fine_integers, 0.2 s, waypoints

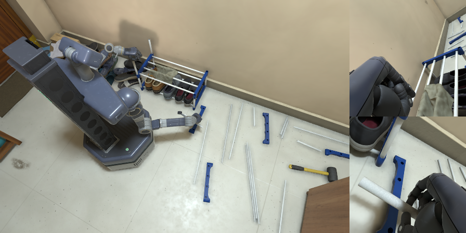R 430 -398 121, -2 8 -100, 100 -5 -3, 3, tips 18 33 107, 19 56 109, 6 45 62, -10 43 56, -22 42 51. L 489 151 434, 30 -38 -88, -54 69 -48, 0, tips 21 -44 80, 17 -48 125, 7 -43 74, -10 -40 66, -22 -38 60. Base. Camera -210 -789 1586, 35 32 -88, 60 -80 -5
43023,-39839,12052,-22209,-21181,-571,314,1797,3280,10655,1898,5642,10854,646,4547,6247,-993,4304,5569,-2175,4156,5127,48869,15059,43404,-9508,27276,-6997,0,2110,-4374,8033,1749,-4764,12451,659,-4325,7427,-1020,-4010,6637,-2248,-3846,5998,0,0,0

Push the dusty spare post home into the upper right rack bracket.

46972,-38673,15321,-23666,-19662,-1554,0,1961,4844,9658,2279,3543,9338,648,4549,6238,-1025,4250,5577,-2126,4123,5164,48867,15074,43393,-9508,27274,-7004,0,2193,-4401,8050,1753,-4693,12450,663,-4299,7446,-1018,-4010,6628,-2268,-3863,6071,1,1,2
